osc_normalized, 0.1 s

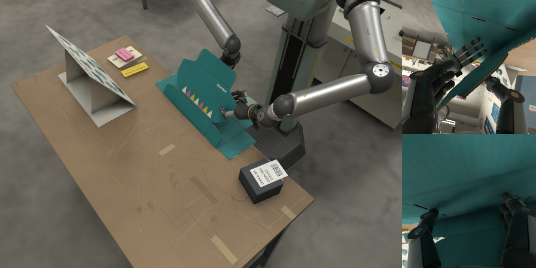R 513 -35 26, 66 -3 -75, 16 98 10, 120, tips 0 -70 145, 23 69 147, 0 68 147, -23 68 147. L 509 134 141, -9 -86 -50, 98 0 -18, 53, tips 0 35 145, 23 -36 147, 0 -36 147, -23 -36 147. Base. Camera 1143 722 1053, -39 -47 -79, -78 63 1

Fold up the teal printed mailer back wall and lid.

[0.000, 0.000, 0.000, 0.000, 0.000, 0.000, -0.67, 0.000, 0.000, 0.000, 0.000, 0.000, 0.000, 0.000, 0.000, 0.000, 0.000, 0.000, 0.000, 0.117, -0.013, 0.050, 0.014, 0.093, 0.095, 0.14, 0.000, 0.006, 0.000, 0.000, 0.000, 0.000, 0.000, 0.000, 0.000, 0.000, 0.000, 0.000, 0.000, 0.000, 0.000]
